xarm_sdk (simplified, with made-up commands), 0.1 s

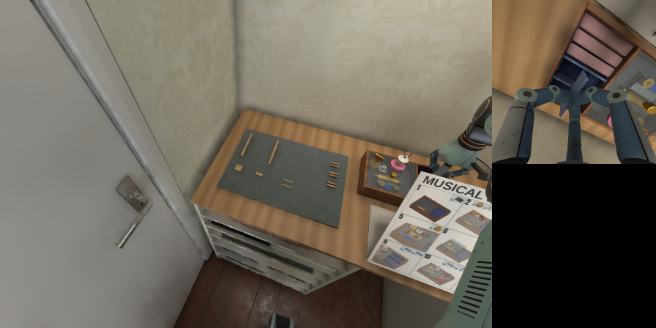R 627 -204 82, -1 -8 -100, 1 100 -8, 2, tips 0 -11 132, 6 5 132, -6 5 132. Base. Camera 40 236 699, 54 20 -82, 36 -93 0
arm.set_servo_cartesian([627.1, -203.7, 81.8, -175.2, -0.3, 179.6])
arm.set_gripper_position(12)
arm.move_thumb(0.0, -11.3, 132.0)
arm.move_index(6.1, 4.7, 132.2)
arm.move_middle(-6.3, 4.8, 131.6)
base.move(0.0, 0.0, 0.0)

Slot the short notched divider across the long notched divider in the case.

arm.set_servo_cartesian([626.8, -203.6, 78.9, -171.4, -0.4, 179.5])
arm.set_gripper_position(0)
arm.move_thumb(0.0, -6.3, 128.8)
arm.move_index(0.9, 0.2, 127.3)
arm.move_middle(-1.1, 0.4, 127.5)
